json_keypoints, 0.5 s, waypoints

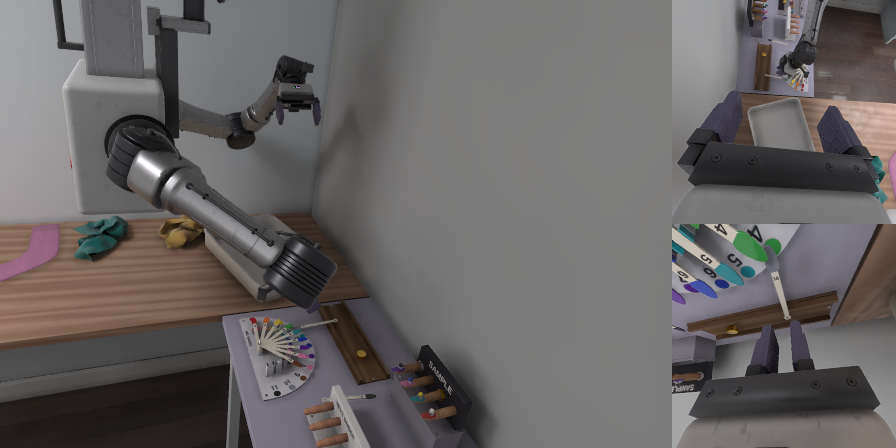R 438 -223 888, 52 -3 -85, 7 100 1, 18. L 453 83 1306, -4 -80 -60, -100 8 -4, 94. Base. Camera 49 -1103 1614, 39 81 -45, 92 -36 14
{"right": {"points": [375.5, -219.2, 990.0, 436.6, -241.6, 887.4, 439.1, -203.6, 887.6]}, "left": {"points": [457.8, 179.2, 1378.5, 396.5, 87.8, 1304.1, 510.1, 79.1, 1308.5]}, "base": [0.0, 0.0, 0.000]}

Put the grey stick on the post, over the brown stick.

{"right": {"points": [416.0, -220.8, 937.2, 477.7, -243.1, 834.9, 479.6, -205.0, 834.9]}, "left": {"points": [457.7, 179.1, 1378.3, 396.4, 87.7, 1303.9, 510.0, 79.1, 1308.3]}}
